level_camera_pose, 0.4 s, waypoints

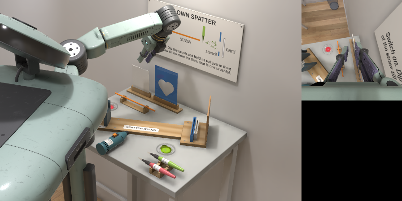R -12 763 1641, -34 82 46, 78 -3 63, 19. Base. Camera 956, 1 50 86, 100 -2 0
R497691660466582546578497563019 B500500500

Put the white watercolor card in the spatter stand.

R493698671459583538564497577030
